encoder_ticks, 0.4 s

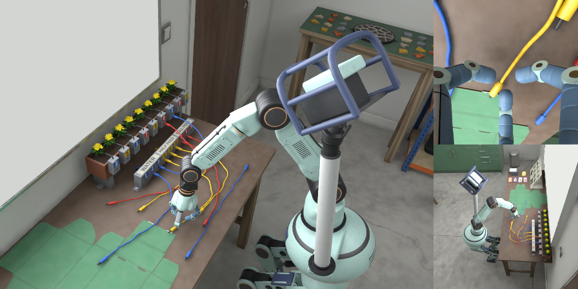R joints -29 23 109 -1 32 -132, 399 256 19, 5 13 -99, -94 33 0, 27, tips 0 -21 132, 19 11 133, -18 11 132. Torso joints 137. Base. Camera -55 1090 1228, 29 -70 -65, -89 -44 8
1719,2306,3287,2037,2415,546,27,0,-21,132,19,11,133,-18,11,132,137,0,0,2048

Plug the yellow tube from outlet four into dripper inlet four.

1711,2311,3283,2032,2414,563,27,0,-22,133,19,11,133,-18,11,132,137,0,0,2048
